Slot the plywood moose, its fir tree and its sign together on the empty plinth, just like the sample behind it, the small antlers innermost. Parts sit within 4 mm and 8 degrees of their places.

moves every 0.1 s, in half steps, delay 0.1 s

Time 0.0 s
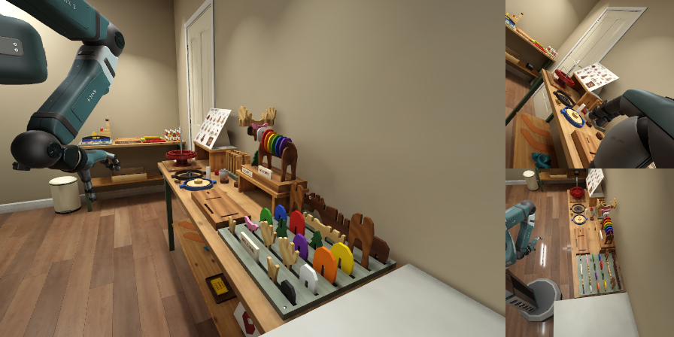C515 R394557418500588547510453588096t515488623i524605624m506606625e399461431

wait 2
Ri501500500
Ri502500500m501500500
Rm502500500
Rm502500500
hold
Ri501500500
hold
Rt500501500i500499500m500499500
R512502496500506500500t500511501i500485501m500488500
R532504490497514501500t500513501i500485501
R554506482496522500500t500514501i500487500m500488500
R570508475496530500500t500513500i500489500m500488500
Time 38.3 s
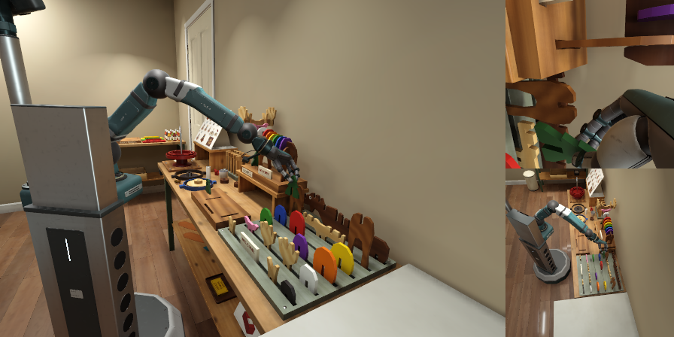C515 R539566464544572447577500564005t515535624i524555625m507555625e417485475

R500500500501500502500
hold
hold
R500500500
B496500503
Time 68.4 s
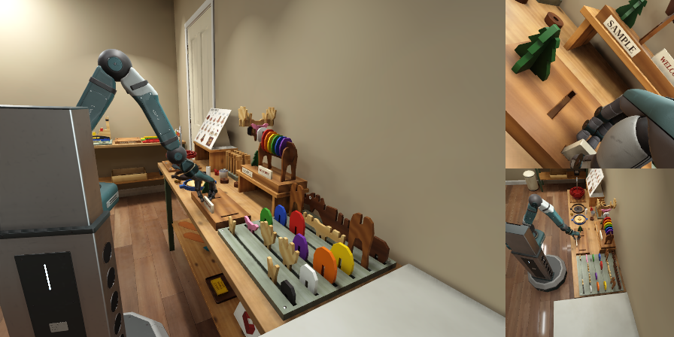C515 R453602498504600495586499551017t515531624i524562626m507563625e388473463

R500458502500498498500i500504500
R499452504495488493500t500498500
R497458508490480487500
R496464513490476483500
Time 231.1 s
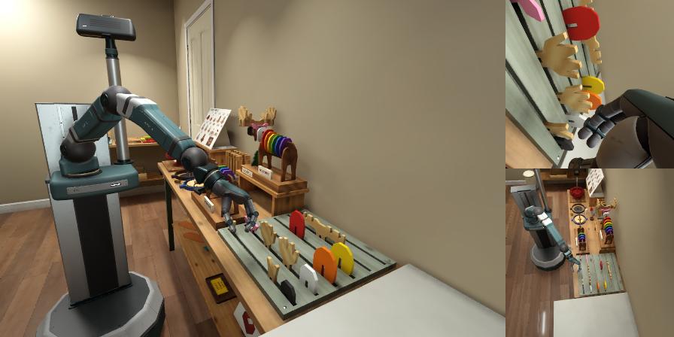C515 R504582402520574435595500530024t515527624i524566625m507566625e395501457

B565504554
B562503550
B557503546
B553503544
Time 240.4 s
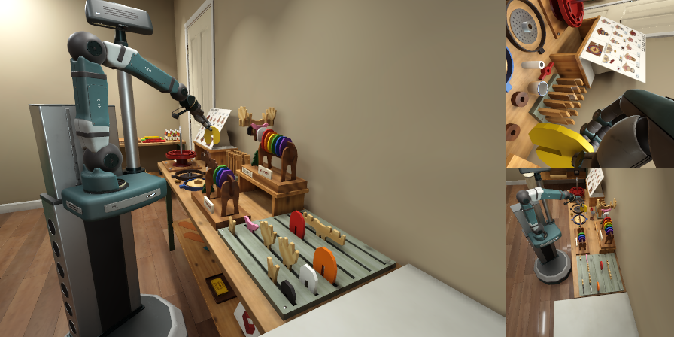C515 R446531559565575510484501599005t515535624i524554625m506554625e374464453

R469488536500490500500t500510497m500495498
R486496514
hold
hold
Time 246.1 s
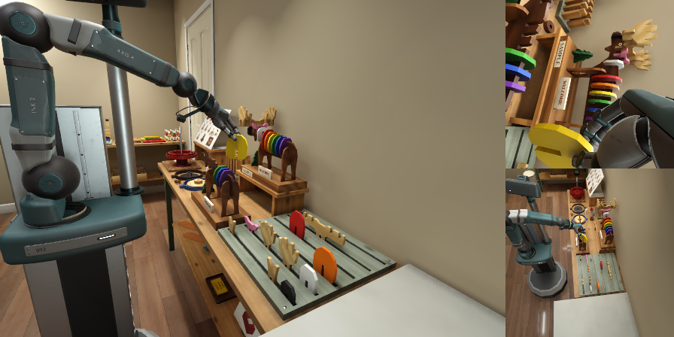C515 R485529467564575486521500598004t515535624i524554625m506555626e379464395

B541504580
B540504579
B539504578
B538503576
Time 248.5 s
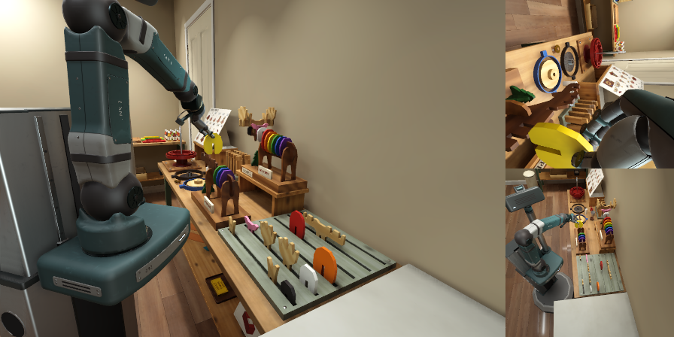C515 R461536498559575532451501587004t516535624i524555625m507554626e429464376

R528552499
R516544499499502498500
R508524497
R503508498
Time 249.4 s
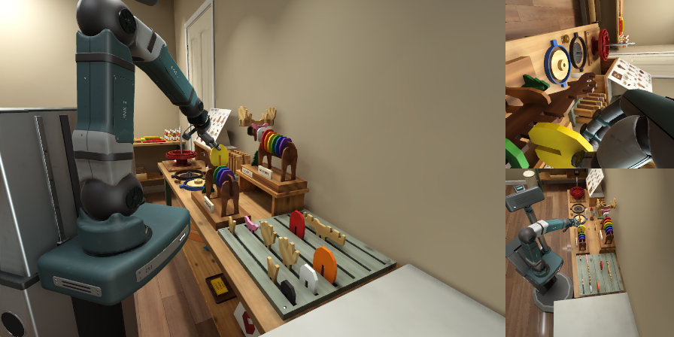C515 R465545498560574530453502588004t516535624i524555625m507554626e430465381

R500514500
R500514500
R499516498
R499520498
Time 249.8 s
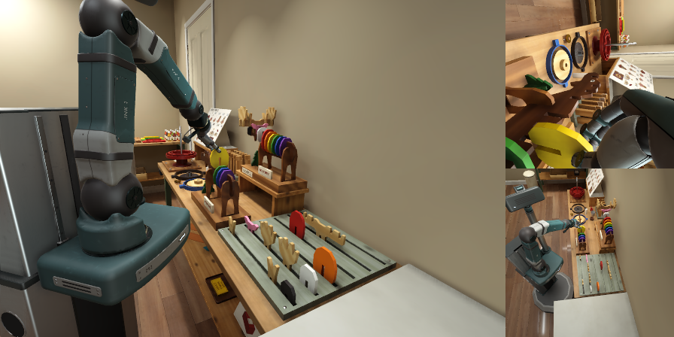C515 R465548498560574530453502588004t516535624i524555625m507554626e430465383

R500524500
R500522500
R500520500
R499518498
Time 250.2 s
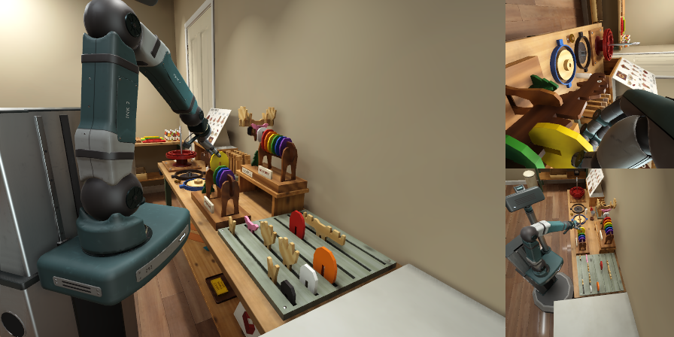C515 R465553498560574530453502588004t516535624i524555625m507554626e431465385

R500516500
R500510500
hold
hold
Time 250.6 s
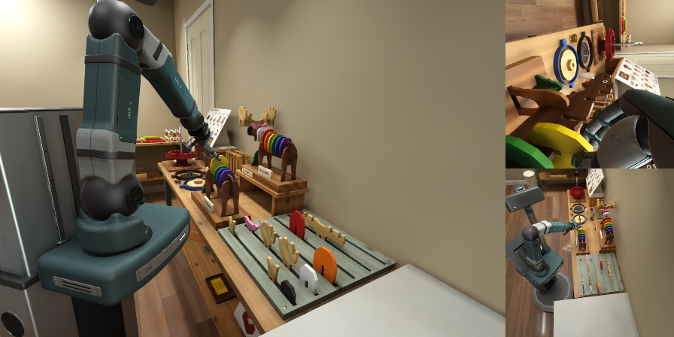C515 R465556498560574530453502588004t516535624i524555625m507554626e431465387

hold
R502510499
R501520497
R500522500
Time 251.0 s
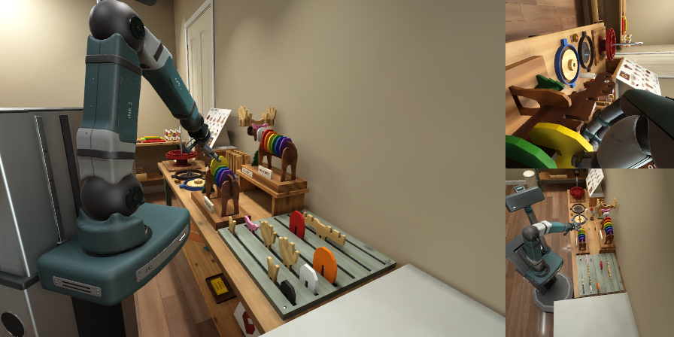C515 R465558498560574530453502588004t516535624i524555625m507554626e432466388

R500516500
R500512500
R499510498t501508497i499497499m499496498
R499506498t500503499i500499500m500499499
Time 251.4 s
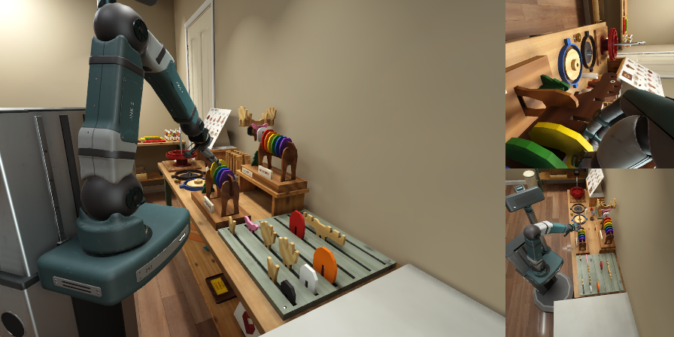C515 R465562498560574530453502588005t516535624i524555625m507554626e432466390

R500502500t500499500i500501500m500501500
Rt500497500i500503500m500503500
Rt500495500i500505500m500505500
Ri500504500m500504500
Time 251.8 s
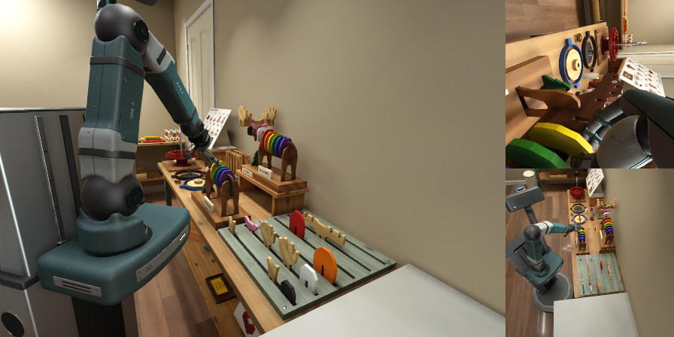C515 R465562498560574530453502588011t515532624i524558625m507558626e432466390

Rt500499500i500503500m500505500
Rt500501500i500502500
Rt500502500m499502500
hold
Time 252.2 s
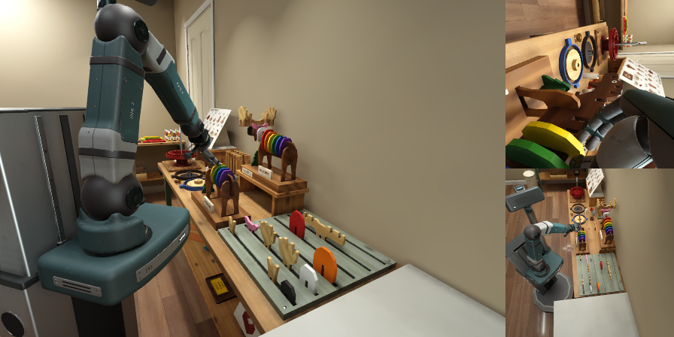C515 R465562498560574530453502588015t515532624i524562625m506562626e432466390

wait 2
R500496500t500496500i500505500m500504500
R500478500
R503462505503502501500
R518468529
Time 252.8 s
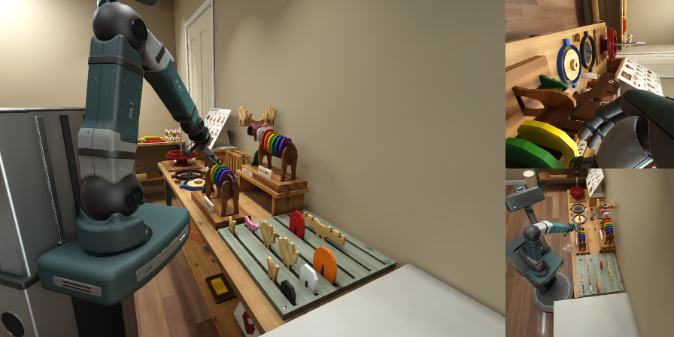C515 R466558498560574531454501589023t515528624i524566625m506566626e432466388

R533484557500504500500t500499500
R543508577500504500500
R546524580502504499500
R543532577503504501500
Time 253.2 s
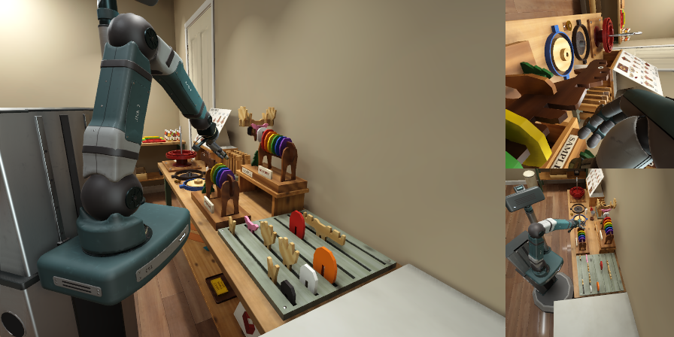C515 R474558513561574529456501590024t515527624i524566625m506566626e436470401

R541536576503504501500
R536534569
R530526555502502499500
R516514530
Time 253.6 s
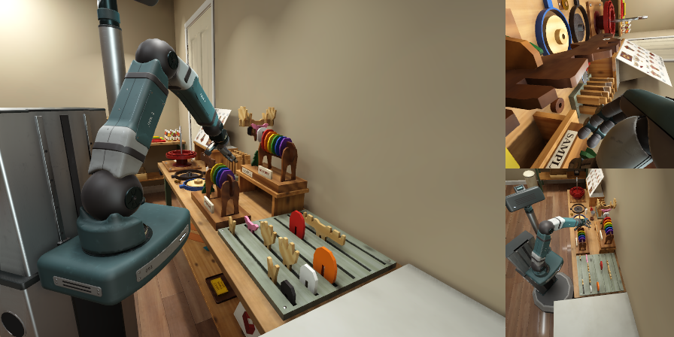C515 R482565528562574527459501591024t515527624i524566625m506566626e442478416

R505504508
hold
hold
hold
B498500496
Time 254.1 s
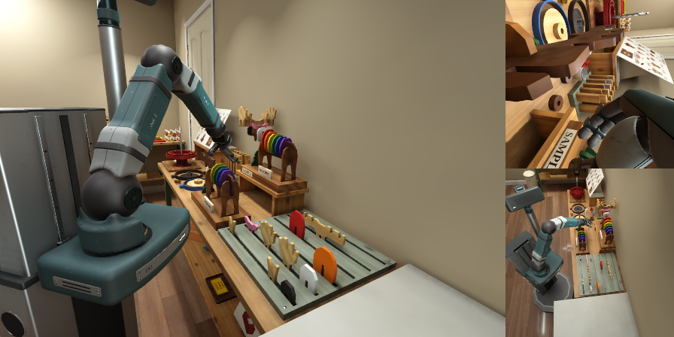C515 R483566529562574528459500591024t515527624i524566625m506566626e442479417

B494500490
B490500482
B486500476
R502500499 B481500469
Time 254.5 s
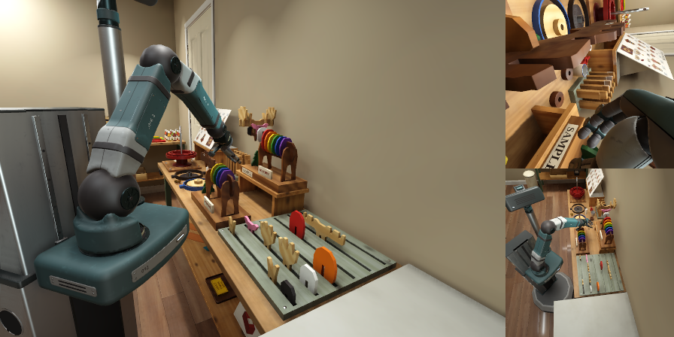C515 R486566527563573525462500593024t515527624i524566625m506566626e440479417

B477501462
B474501456
B471501451
B467502445
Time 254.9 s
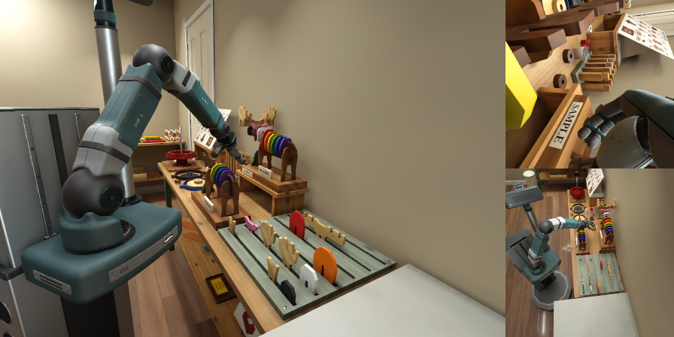C515 R495566520566573517474500597024t515527624i524566625m506566626e435479416

R500500500 B464502438
R501500499 B462502435
B460502431
B457503425
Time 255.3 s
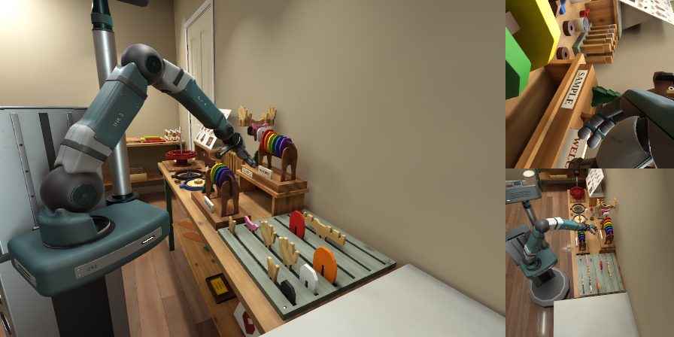C515 R506566507568573504493500600024t515527624i524566625m506566626e427479417

B455503422
B454503421
R501500498 B454504419
B453504417
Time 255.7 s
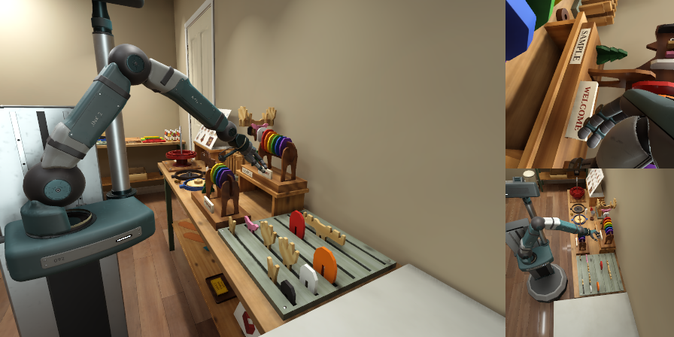C515 R516566488567573488517500598024t515527624i524566625m506566626e418479419

B452504419
B452504419
B453504420
B454504421
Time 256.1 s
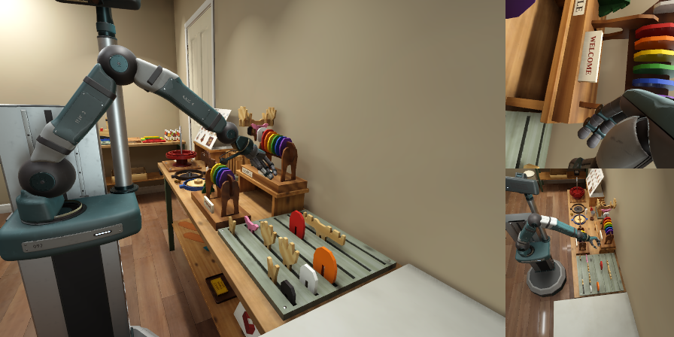C515 R521566466562573471542500591024t515527624i524566625m506566626e409479425

B455504423
B457504426
R500500500 B459504430
B461503435
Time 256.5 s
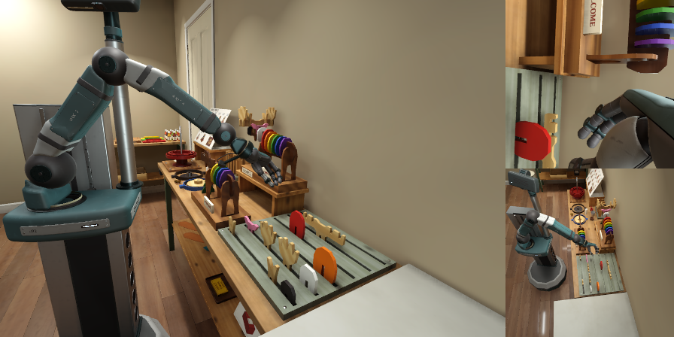C515 R521566444553573457562500578024t515527624i524566625m506566626e402479431

B463503440
B466503443
B470502448
B474502456
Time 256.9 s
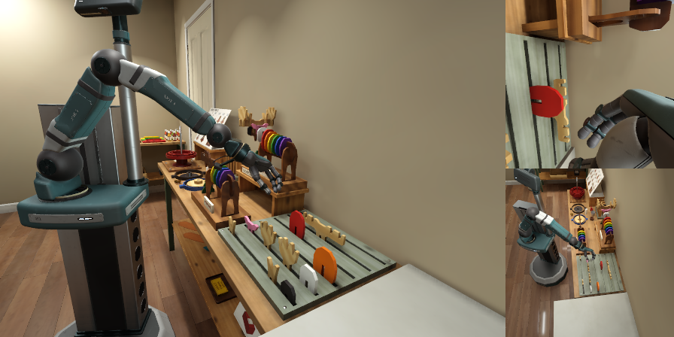C515 R517566428544573448576500565024t515527624i524566625m506566626e398479437

R500500500 B477502462
B480502469
R500500500 B484501477
R500500500 B489501484
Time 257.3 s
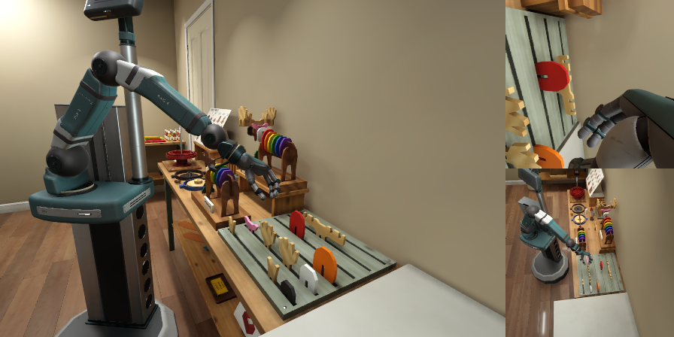C515 R514566419537573443583500555024t515527624i524566625m506566626e397479441

R501500502 B493501489
B497501493
hold
hold
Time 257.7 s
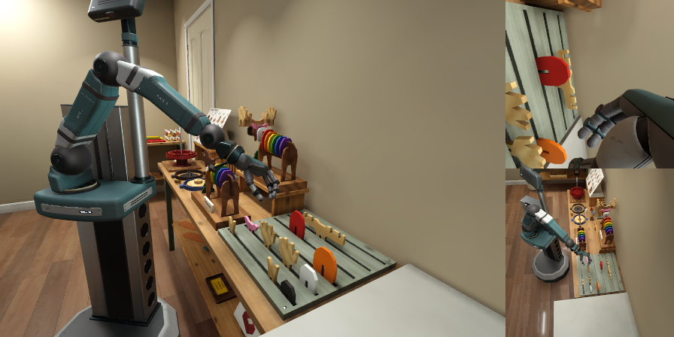C515 R513566418536573443584500554024t515527624i524566625m506566626e397479443

R519506489500502500500 B500500500
R541512479
R560516468500504500500
R569518463500504500500
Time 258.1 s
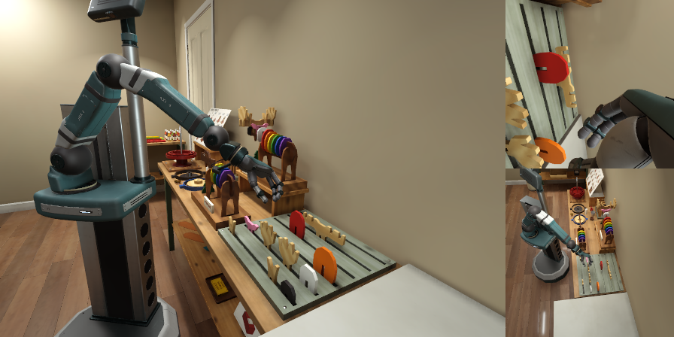C515 R519568415535574442585500553024t515527624i524566625m506566626e403484441

R574520460500504500500
R578522459499504498500
R580524458499504498500
R578526458499504498500
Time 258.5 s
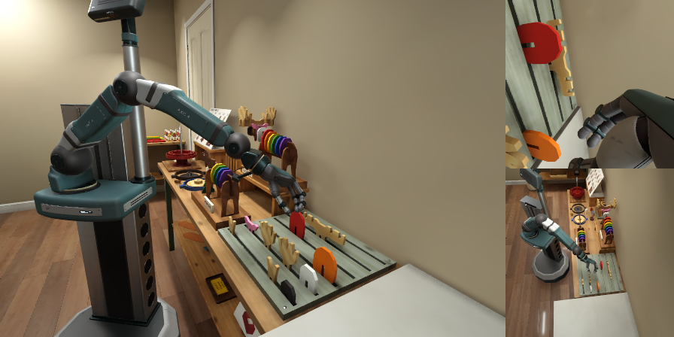C515 R535572405533574441587501550024t515527624i524566625m506566626e416499436

R572532461
R564540467499502498500
R545546478
R523546488499502498500
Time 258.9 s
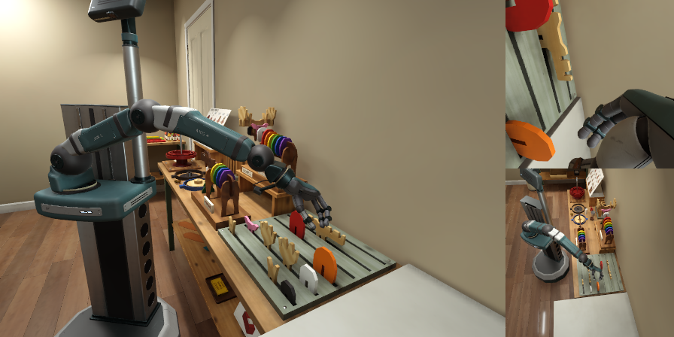C515 R550580397532574441588501548024t515527624i524566625m506566626e427518432

R509528496
hold
R501498502500500500500
hold
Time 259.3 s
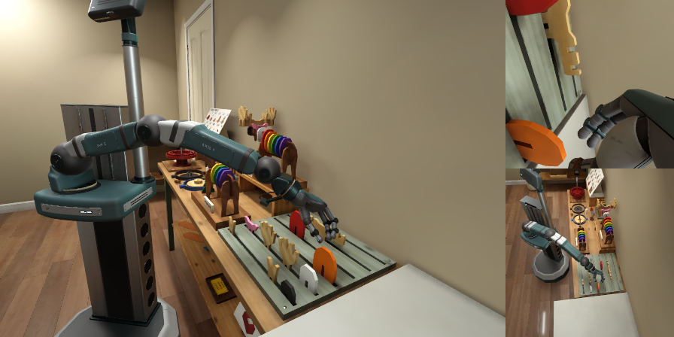C515 R552585396532574440588500547024t515527624i524566625m506566626e428522432

hold
R499522498
R499544498
R499550498
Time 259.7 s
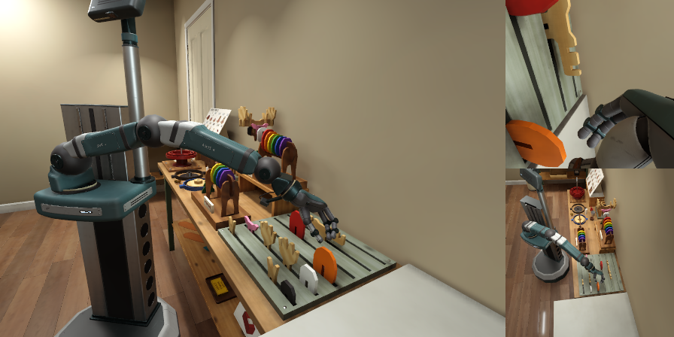C515 R552588396532574441588500547024t515527624i524566625m506566626e429524431

R500540500
R498522501
R500506500
hold
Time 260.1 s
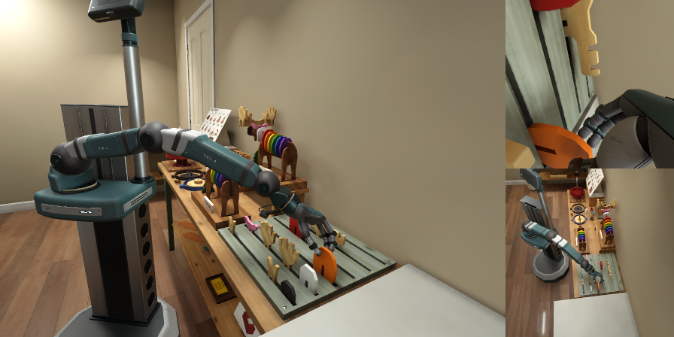C515 R552595396532574440588500547024t515527624i524566625m506566626e430527431

hold
Rt500505500i499494500m500494500
hold
Rt500505500i500494500m500494500
Rt500504500i500494500m500494500
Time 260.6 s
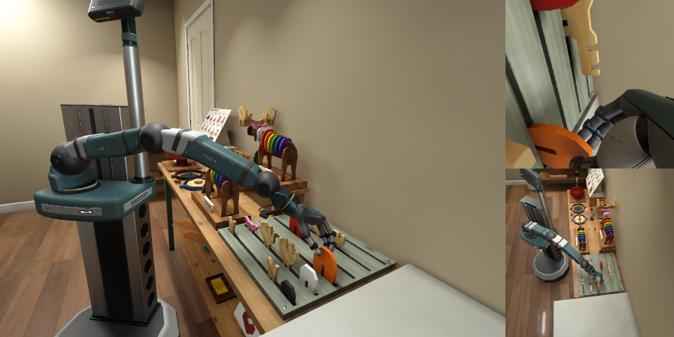C515 R552595396532574440588500547015t515531624i524561626m506561626e430527431

Rt500504500i500494500m500494500
Rt500504500i500494500m500494500
Rt500502500i500494499m500494499
Rt500503499i500498499m500498499
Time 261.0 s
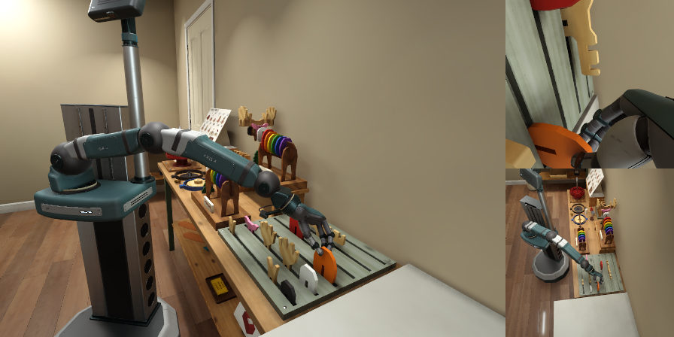C515 R552595396532574440588500547006t515534625i524556626m506555626e430527431

Rt500508498i499498499m500498498
Rt501512496i499497498m500497497
Rt501512496i499495498m499495497
Ri499494498m499494497
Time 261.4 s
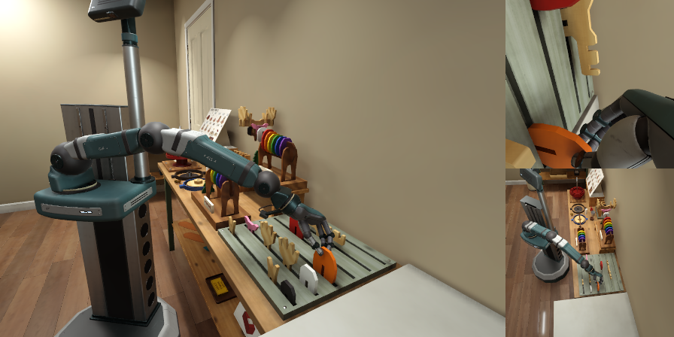C515 R552596396532574440588500547005t515536624i524555625m507555625e430527431

hold
hold
hold
hold
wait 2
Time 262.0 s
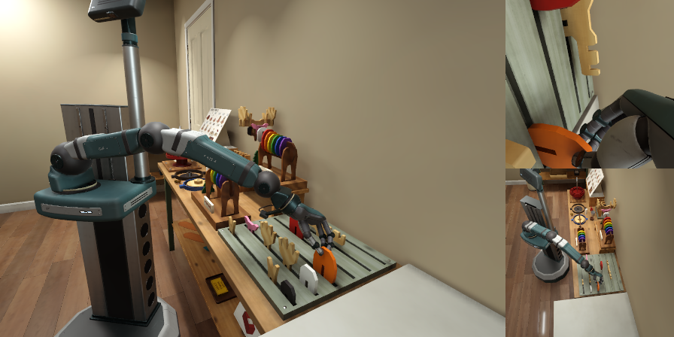C515 R552596396532574440588500547004t515535624i524555626m506555625e430527431

R500486500
R500466500
R489444505
R474428511
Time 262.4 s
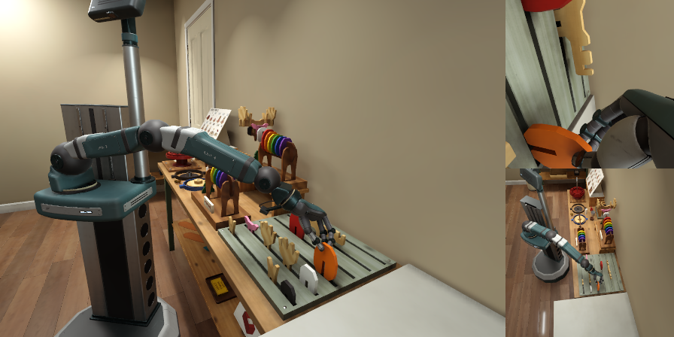C515 R552589397532574441588500547004t515535624i524555626m506555625e428522432

R457420521500498500500
R440422532500498500500
R427426537500498500500
R421432540500496500500
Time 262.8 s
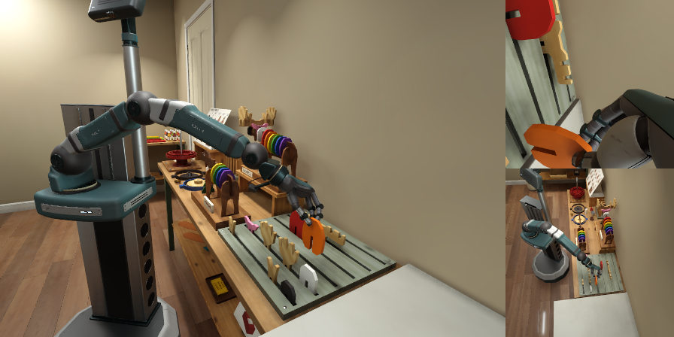C515 R540572403534573441587500549004t515535624i524555626m506555625e417500435

R421436540
R421436540501496502500
R420436541501496502500
R420436541501496502500
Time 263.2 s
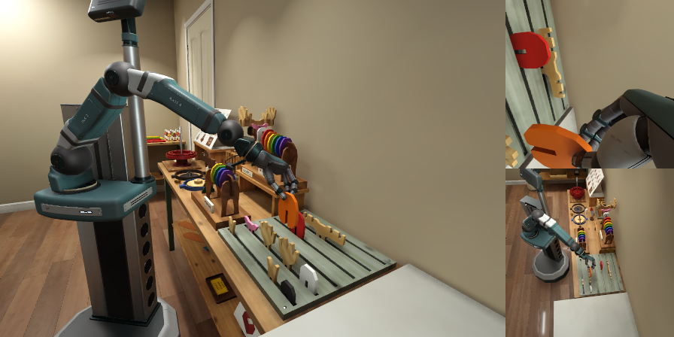C515 R522558412536573442586499552004t515535624i524555626m506555625e401482441

R421436540501496502500
R421436540501496502500
R420436542501496502500
R420436541501494502500
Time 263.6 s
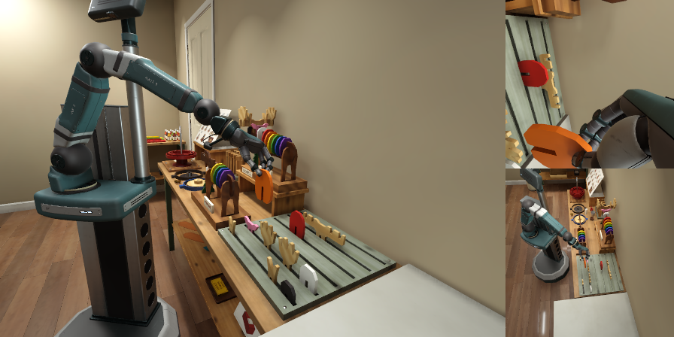C515 R505544421537573443584499555004t515535624i524555626m506555625e382470446

R421434540501494502500
R422434542501494502500
R427440537501494502500
R436448533501494502500
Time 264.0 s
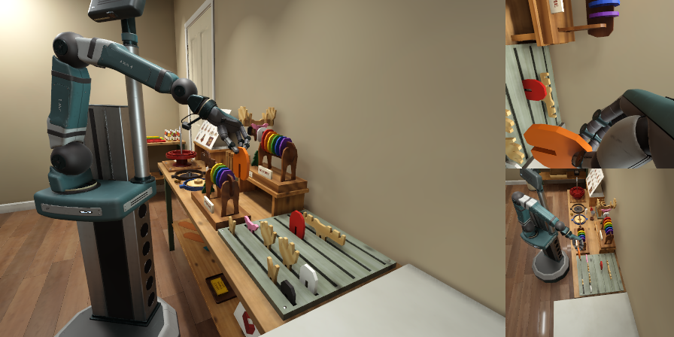C515 R488530430540573445581500558004t515535624i524555626m506555625e361465449

R456464524
R481484511
hold
Rt502511497i498493498m500495499
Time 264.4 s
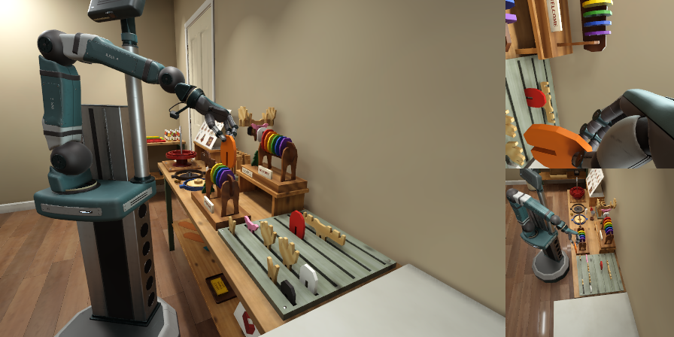C515 R482526433540574446580500560004t515535624i524555626m506555625e354464450

hold
B501500502
B503500506
B507500513
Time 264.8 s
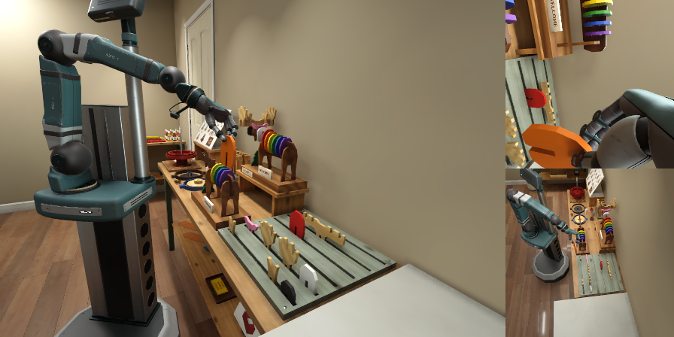C515 R483526434540574446580500560004t516535624i524554626m507555626e354464450

B512500521
B516500528
B519501534
B523501540
